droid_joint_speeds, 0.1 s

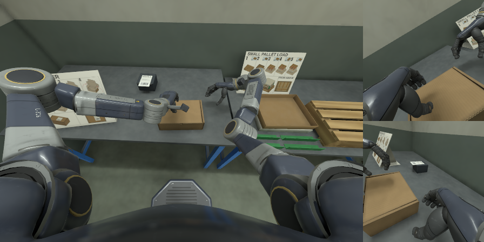R joints 6 54 28 45 28 -100 -50, 598 -185 114, -28 42 -86, 74 66 8, 66, tips 15 7 125, 21 89 126, 4 87 126, -13 87 122, -27 89 109. L joints 30 90 -114 110 20 -59 109, 514 30 157, 26 -21 -94, -96 7 -28, 47, tips 15 -16 124, 21 -77 125, 4 -80 125, -12 -78 122, -28 -79 109. Torso joints 579. Base. Head 0 57. Camera 104 0 646, 54 0 -84, 0 -100 0

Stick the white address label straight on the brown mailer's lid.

[-0.01, -0.07, -0.05, 0.22, 0.08, -0.17, -0.33, 0.37, 0.000, 0.000, 0.000, 0.000, 0.000, 0.000, 0.000, 0.000, 0.000, 0.000, 0.000, 0.000, 0.000, 0.000, 0.000, 0.20, -0.02, -0.08, 0.02, -0.33, 0.03, -0.03, 0.59, 0.000, -0.013, 0.000, 0.000, 0.000, 0.000, -0.001, 0.010, 0.000, -0.010, 0.008, 0.000, 0.000, 0.014, 0.000, 0.000, 0.000, 0.000, 0.00, 0.00, 0.00]
